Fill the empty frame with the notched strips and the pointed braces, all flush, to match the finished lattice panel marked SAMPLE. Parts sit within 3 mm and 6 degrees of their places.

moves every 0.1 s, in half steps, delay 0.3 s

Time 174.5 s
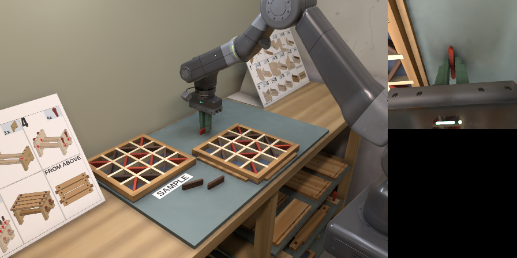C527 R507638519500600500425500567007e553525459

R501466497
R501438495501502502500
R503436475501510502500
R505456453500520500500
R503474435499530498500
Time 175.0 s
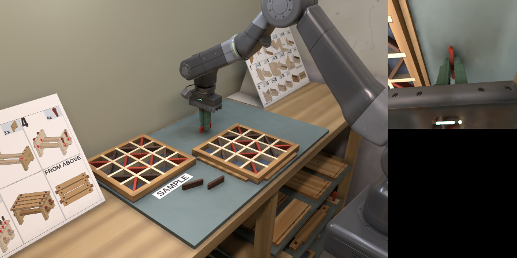C527 R507633519500600500426500567007e554524459

R505486422499538498500
R505494418500540500500
R506498417500540500500
R506504420498540501500
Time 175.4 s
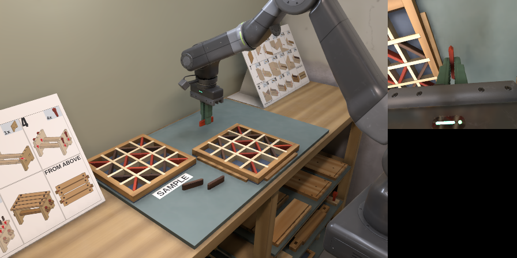C527 R508625508500600500438500579007e558516451

R505508422498538501500
R503514435500538500500
R504518451500538500500
R503520470500534500500
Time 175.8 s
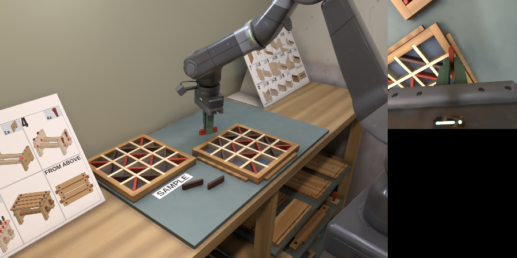C527 R509626491500600500464500593007e561510441

R502518485500528500500
R501512495
R503502498498504501500
hold
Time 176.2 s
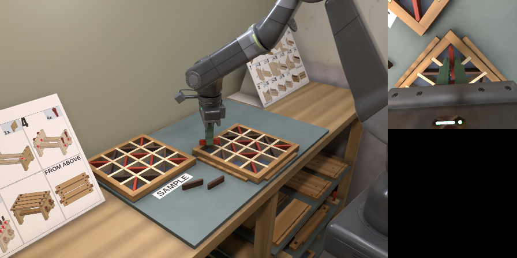C527 R509630482500600501490499599007e560508436

R503498501500500500500
hold
R502504499
R502510499
